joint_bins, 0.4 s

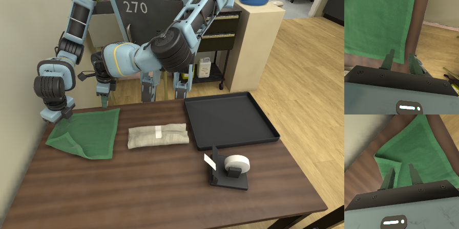R joints 38 22 -33 91 20 -107 -59, 444 -267 67, -2 -24 -97, -100 5 1, 38. L joints 79 -12 -112 85 57 -63 41, 278 -177 75, 9 -21 -97, -93 -37 0, 38. Torso joints 489. Base. Camera 802 310 623, -68 -22 -70, -29 96 -2

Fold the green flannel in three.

131 119 123 95 122 153 128 88 128 128 128 128 128 128 128 89 128 128 128 128
